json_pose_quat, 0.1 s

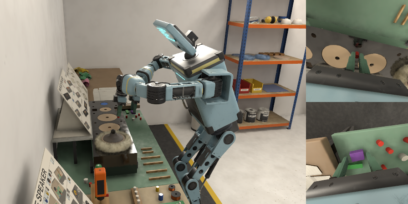R 383 -401 28, 13 2 -99, -11 99 0, 54. L 545 25 178, 15 0 -99, 0 100 0, 12. Base. Camera 731 1609 835, -23 -91 -34, -97 23 3
{"right": {"position": [0.383, -0.401, 0.028], "rotation": [0.066, -0.056, 0.996, 0.005], "gripper": 0.054}, "left": {"position": [0.545, 0.025, 0.178], "rotation": [0.074, -0.002, 0.997, -0.001], "gripper": 0.012}, "base": [0.000, 0.000, 0.000]}

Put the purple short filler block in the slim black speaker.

{"right": {"position": [0.383, -0.400, 0.022]}, "left": {"gripper": 0.000}}
